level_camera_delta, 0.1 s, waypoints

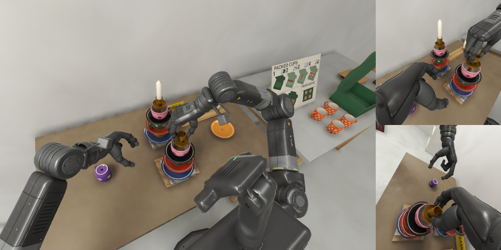R 33 519 395, 0 100 0, -99 0 -15, 29, tips 15 25 124, 24 69 125, 6 69 125, -10 40 66, -22 39 60. L -127 535 316, 57 82 5, 9 0 -100, 60, tips 15 -9 124, 24 -84 126, 7 -84 125, -10 -41 66, -21 -39 59. Base. Camera 786, 8 76 64, 99 -10 0

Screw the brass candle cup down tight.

R500500500500496500496t500502500i500500500m500498500r500500500l500500500 L500500500500500500500t500500500i500501500r500500500l501501499 B500500500
